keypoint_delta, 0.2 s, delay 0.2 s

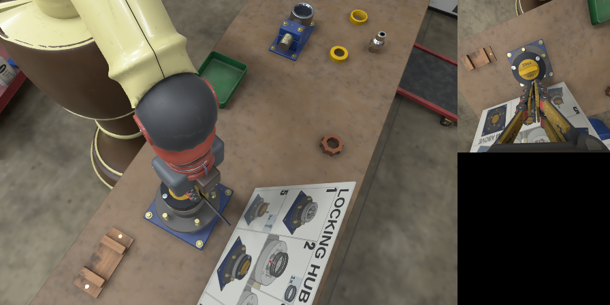R -51 544 161, 0 100 -1, 72 1 69, 4. Camera 726, 1 91 40, 100 -1 0

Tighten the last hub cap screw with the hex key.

R495500498499500521502500479
